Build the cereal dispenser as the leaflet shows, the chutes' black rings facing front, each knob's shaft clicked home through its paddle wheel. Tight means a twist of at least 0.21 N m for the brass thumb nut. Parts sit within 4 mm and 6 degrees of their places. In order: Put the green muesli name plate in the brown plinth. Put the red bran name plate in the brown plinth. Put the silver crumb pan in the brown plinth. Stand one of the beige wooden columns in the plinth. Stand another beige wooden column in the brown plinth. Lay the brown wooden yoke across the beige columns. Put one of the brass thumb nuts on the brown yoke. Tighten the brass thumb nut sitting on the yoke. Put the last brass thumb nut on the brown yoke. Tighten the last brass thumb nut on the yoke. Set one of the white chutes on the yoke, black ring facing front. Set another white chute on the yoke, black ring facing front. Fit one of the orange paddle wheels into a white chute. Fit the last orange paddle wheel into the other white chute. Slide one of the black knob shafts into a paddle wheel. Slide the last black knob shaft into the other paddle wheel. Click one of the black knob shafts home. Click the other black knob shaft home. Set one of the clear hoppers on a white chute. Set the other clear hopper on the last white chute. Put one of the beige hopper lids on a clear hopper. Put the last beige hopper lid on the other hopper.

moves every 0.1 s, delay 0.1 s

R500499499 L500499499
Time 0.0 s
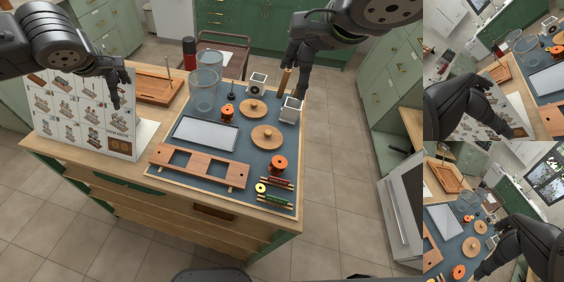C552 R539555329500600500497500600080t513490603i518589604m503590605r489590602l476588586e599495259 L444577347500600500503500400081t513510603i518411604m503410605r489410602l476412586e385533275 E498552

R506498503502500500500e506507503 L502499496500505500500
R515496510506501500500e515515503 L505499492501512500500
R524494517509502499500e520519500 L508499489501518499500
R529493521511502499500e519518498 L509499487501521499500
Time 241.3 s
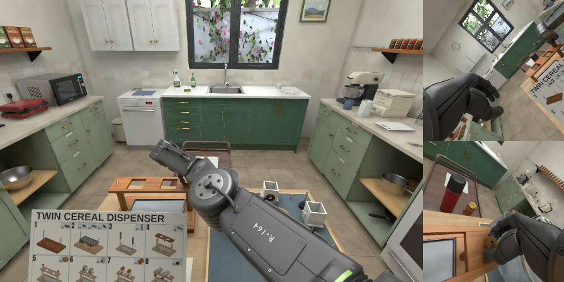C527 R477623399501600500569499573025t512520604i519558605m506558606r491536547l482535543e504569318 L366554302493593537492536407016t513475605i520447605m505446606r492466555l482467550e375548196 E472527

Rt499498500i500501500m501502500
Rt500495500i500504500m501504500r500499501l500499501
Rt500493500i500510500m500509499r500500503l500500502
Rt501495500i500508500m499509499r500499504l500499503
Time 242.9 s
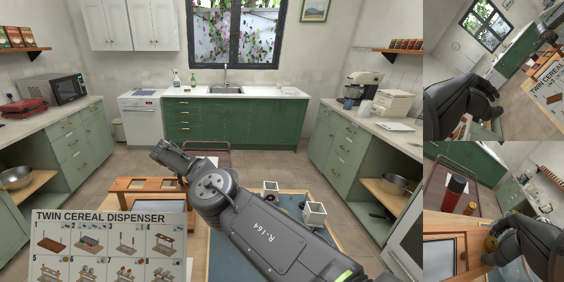C527 R477623399500600500568500573040t513513604i520566606m506566605r492534555l482533550e504569318 L367554302493593537492536407016t513475605i520447605m505446606r492466555l482467550e375548196 E472527

hold
R503499497
hold
hold
R504491497e514488511
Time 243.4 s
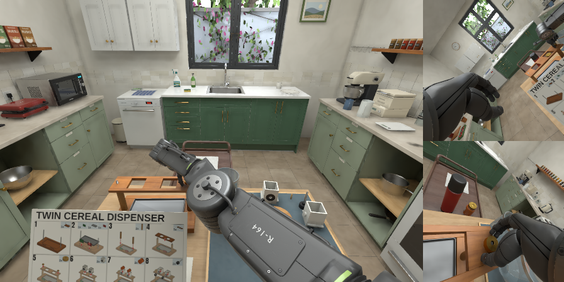C527 R477622399501600500568500573040t513513604i520566606m506566605r492534555l482533550e503569317 L367554302493593537492536407016t513475605i520447605m505446606r492466555l482467550e375548196 E472527

R504484497
R505484497
R505489497500498501500
R504495498500487501500
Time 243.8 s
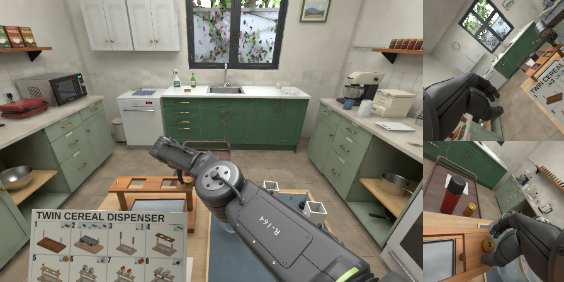C527 R478619399501600500568499573040t513513604i520566606m506566605r492534555l482533550e509564321 L367554302493593537492536407016t513475605i520447605m505446606r492466555l482467550e375548196 E472527

R503497498500474501500
R503499497500462500500e555475519
R503499497500451501500
R503499497499444501500
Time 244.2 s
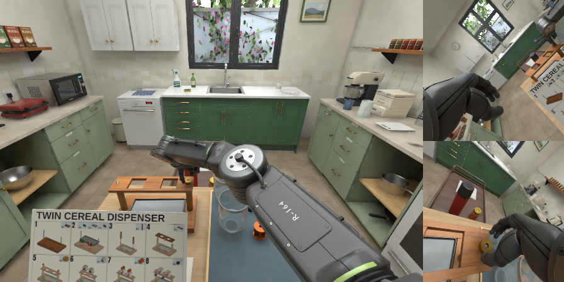C527 R478618399500600501545499589040t513513604i520566606m506566605r492534555l482533550e526556327 L367554302494593537492536407016t513475605i520447605m505446606r492466555l482467550e375548196 E472527

R502499497499439501500
R501499498499436501500
R501499499500435501500e538509503
R502499500501435501500
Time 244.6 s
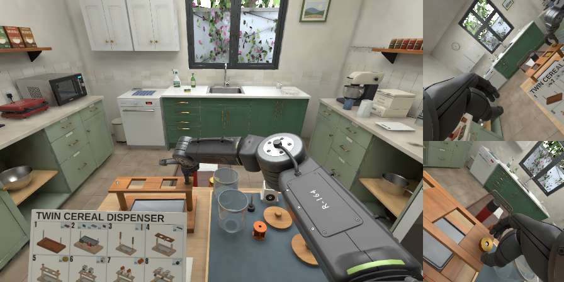C527 R478619398500600498480502598040t513513604i520566606m506566605r492534555l482533550e542556330 L366554302493593537492536407016t513475605i520447605m505446606r492466555l482467550e375548196 E472527

R502498501502436501500
R502498501502439502500
R502498501502450503500
R501499500501462503500
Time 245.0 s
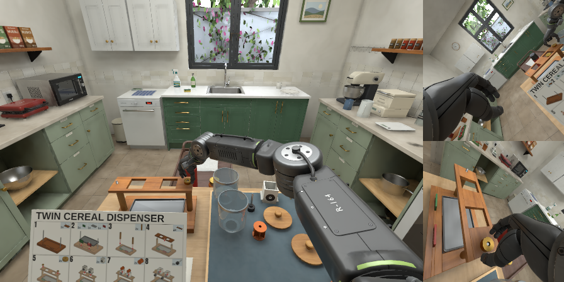C527 R478618398502600499423502563040t513513604i520566606m506566605r492534555l482533550e545563330 L366554303493593537492536407016t513475605i520447605m505446606r492466555l482467550e375548196 E472527

R501500500501472502500
R501500499500477501500
R501499499500479500500
R501500498500480500500
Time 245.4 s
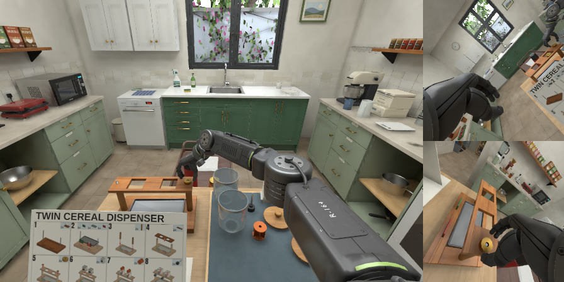C527 R478618399500600500406500535040t513513604i520566606m506566605r492534555l482533550e537567329 L366554302493593537492536407016t513475605i520447605m505446606r492466555l482467550e375548196 E472527

R501501497500485500500e447501490
R501502495
R502503495501496500500
R503505496
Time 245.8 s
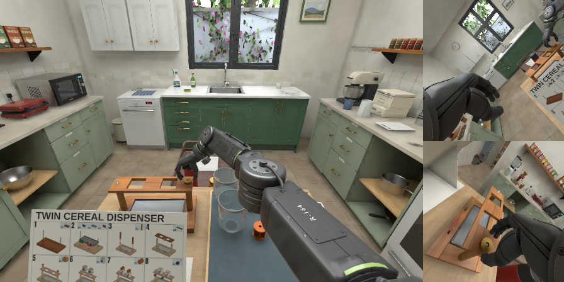C527 R478619399500600499402500520040t513513604i520566606m506566605r492534555l482533550e525567327 L367554302493593537492536407016t513475605i520447605m505446606r492466555l482467550e375548196 E472527

R503506496e497504499
R503504497500500500500
hold
hold
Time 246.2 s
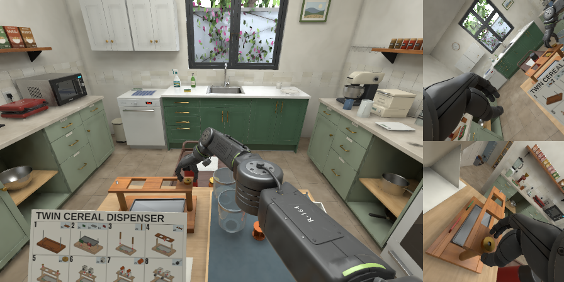C527 R478620399500600500402500520040t513513604i520566606m506566605r492534555l482533550e524569327 L366554302493593537492536407016t513475605i520447605m505446606r492466555l482467550e375548196 E472527

hold
hold
hold
hold
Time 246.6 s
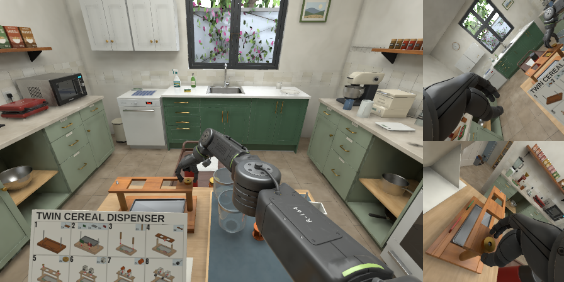C527 R478621399500600500402500520040t513513604i520566606m506566605r492534555l482533550e524569327 L367554302493593537492536407016t513475605i520447605m505446606r492466555l482467550e375548196 E472527

hold
R502503496
R501506496
R502506496
R502504496
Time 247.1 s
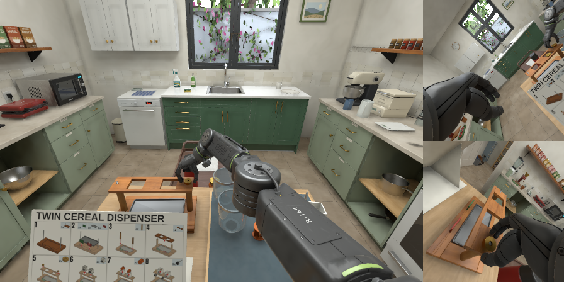C527 R478622398500600500402500520040t513513604i520566606m506566605r492534555l482533550e524569326 L366554302493593537492536407016t513475605i520447605m505446606r492466555l482467550e375548196 E472527

hold
hold
hold
Rt500503500i500497500m500497500
Rt500505500i500495500m500495500
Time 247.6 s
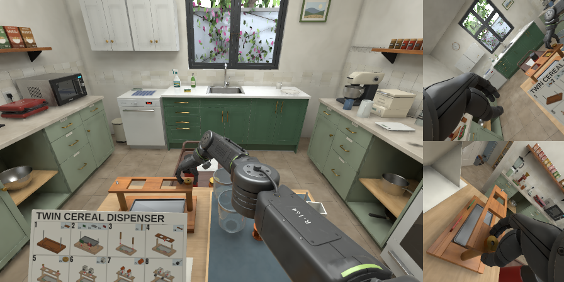C527 R478623398500600500402500520039t513514604i520566606m506565605r492534555l482533550e523570326 L366554302493593537492536407016t513475605i520447605m505446606r492466555l482467550e375548196 E472527

Ri500494500m500495500
Rt500504500i500494500m500495500
Rt500504500i500494500m500495500
R502499497t500504500i500494500m500495500
